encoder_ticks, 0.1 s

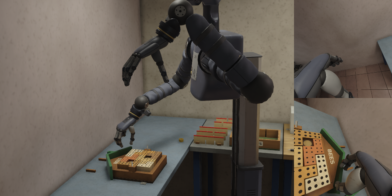R joints 9 52 -43 112 26 -48 28, 436 -221 103, 1 -2 -100, 91 41 0, 40, tips 15 19 124, 23 74 125, 6 74 125, -10 40 65, -21 39 58. L joints -48 79 95 113 93 -99 12, 354 495 568, 0 0 -100, -100 0 0, 96, tips 15 12 123, 21 -106 124, 4 -106 125, -13 -107 122, -28 -104 102. Torso joints 918. Base. Camera 410 1638 797, -5 -97 -24, -100 6 -4
2153,2639,1556,3328,2341,1504,2364,40,15,19,124,23,74,125,6,74,125,-10,40,65,-21,39,58,1497,2947,3127,3329,3105,922,2181,96,15,12,123,21,-106,124,4,-106,125,-13,-107,122,-28,-104,102,918,0,0,2048

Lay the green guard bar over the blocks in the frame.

2228,2758,1471,3271,2610,1664,2099,39,15,20,124,23,73,125,6,74,125,-10,40,66,-21,38,59,1497,2947,3127,3329,3104,922,2181,96,15,12,123,21,-106,124,4,-106,125,-13,-107,122,-28,-104,102,918,0,0,2048
